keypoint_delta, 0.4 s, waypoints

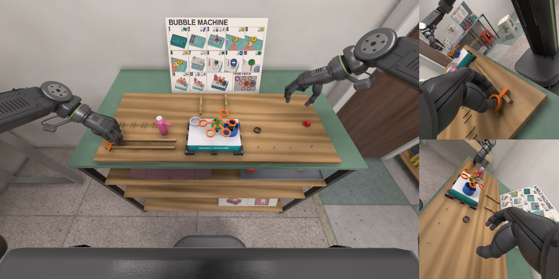R 288 361 411, -1 100 0, -93 -1 37, 46, tips 13 10 104, 20 69 105, 5 69 106, -8 34 56, -18 34 49. L -343 482 335, 6 100 -1, -98 6 21, 12, tips 12 -27 104, 20 -52 105, 5 -52 106, -8 -34 55, -18 -33 50. Base. Head 0 54. Camera 522, 0 82 58, 100 0 0

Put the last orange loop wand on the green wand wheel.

R500500500504500498496500501t500500500i500500500m500500500r500500500l500500500 L500502500509499498491500502t500496500i500505500m500506499r500499499l500500500 B500500500
